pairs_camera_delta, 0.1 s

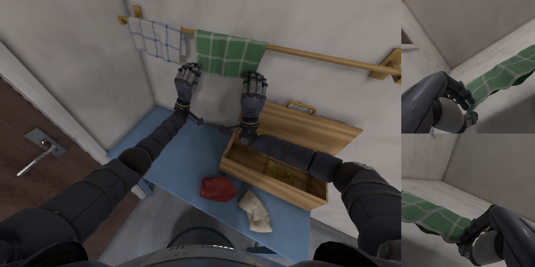R 163 -192 516, 9 -99 12, -24 -13 -96, 5, tips 16 35 125, 21 54 126, 4 58 125, -13 55 122, -28 59 109. L -8 -249 585, 50 -86 -1, 25 13 96, 11, tips 15 -33 124, 21 -61 125, 4 -58 125, -13 -54 122, -28 -60 109. Base. Head 0 52. Camera 720, 0 -61 -79

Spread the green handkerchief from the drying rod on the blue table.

R: grip=-5 thumb thumb_x=-1 thumb_y=+5 thumb_z=+0 index index_x=+0 index_y=-7 index_z=-2 middle middle_x=+0 middle_y=-5 middle_z=+0 ring ring_x=+0 ring_y=-6 ring_z=-1 little little_x=+0 little_y=-5 little_z=+0 | L: position x=+0 y=+0 z=+0 grip=-8 thumb thumb_x=+0 thumb_y=-5 thumb_z=+0 index index_x=+0 index_y=+4 index_z=+0 middle middle_x=+0 middle_y=+5 middle_z=+0 ring ring_x=+0 ring_y=+6 ring_z=-1 little little_x=+0 little_y=+5 little_z=+0 | base forward=+0 left=+0 turn_left=+0.0
